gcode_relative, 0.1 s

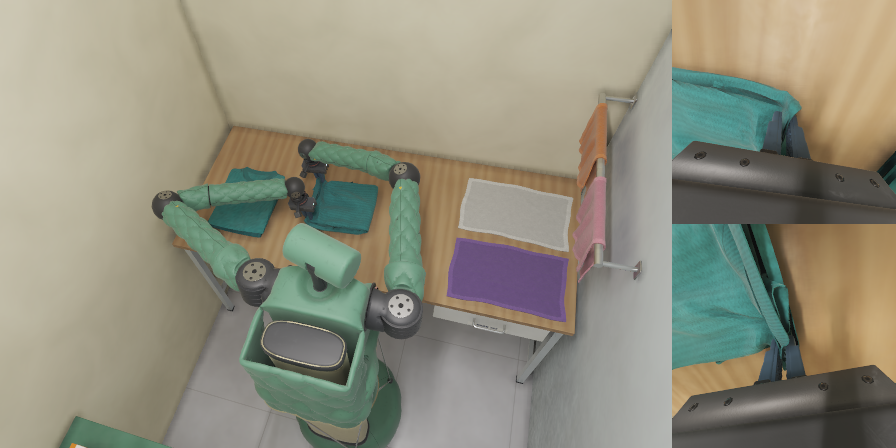R 785 280 870, 0 -16 -99, 1 99 -16, 7. L 575 273 871, -1 -16 -99, 1 99 -16, 8. Base. Camera -510 -339 2698, 49 22 -84, 27 -96 -10

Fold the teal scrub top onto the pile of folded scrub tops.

T1 G91 G1 X0.3 Y-1.0 Z10.8 A0.0 B0.0 C0.0 S5.0
T2 G91 G1 X-0.4 Y-0.9 Z11.1 A0.0 B0.0 C0.0 S4.5
